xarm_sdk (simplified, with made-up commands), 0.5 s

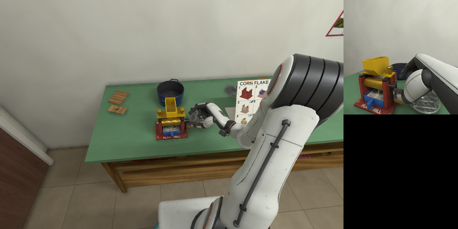R 568 -8 117, 33 69 -64, 89 -1 45, 22, tips 22 36 176, 22 98 178, 9 61 105, -14 57 94, -31 56 84. Base. Head -5 48. Camera 20 149 767, 67 -6 -74, -9 -100 0
arm.set_servo_cartesian([567.8, -8.3, 117.0, 145.0, -38.4, 112.6])
arm.set_gripper_position(138)
arm.move_thumb(21.7, 36.2, 176.2)
arm.move_index(21.7, 97.8, 177.8)
arm.move_middle(8.8, 61.5, 104.7)
arm.move_ring(-14.2, 57.2, 93.7)
arm.move_little(-30.6, 55.5, 84.2)
base.move(0.0, 0.0, 0.0)
head.move(-5.0, 48.0)

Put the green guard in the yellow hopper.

arm.set_servo_cartesian([570.7, -53.4, 212.4, 148.3, -36.2, 103.6])
arm.set_gripper_position(154)
arm.move_thumb(21.7, 34.2, 176.2)
arm.move_index(21.7, 98.8, 177.8)
arm.move_middle(8.7, 61.7, 105.1)
arm.move_ring(-14.3, 57.3, 93.7)
arm.move_little(-30.2, 55.6, 84.3)
